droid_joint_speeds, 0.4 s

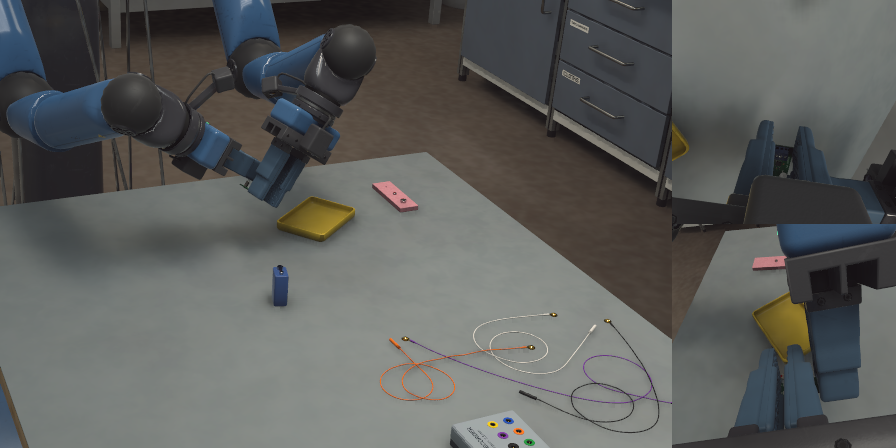R joints -8 27 88 57 -101 112, 564 36 112, -6 82 -57, 100 8 0, 9. L joints -6 31 88 36 -108 25, 602 39 90, 4 -57 -82, 6 -82 57, 19. Torso joints 630. Camera 1808 -675 741, -74 51 -44, 54 84 6

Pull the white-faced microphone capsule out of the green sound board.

[-0.03, 0.02, 0.04, 0.00, -0.01, 0.06, 0.92, 0.00, 0.00, 0.00, 0.00, 0.00, 0.00, 0.88, 0.000]
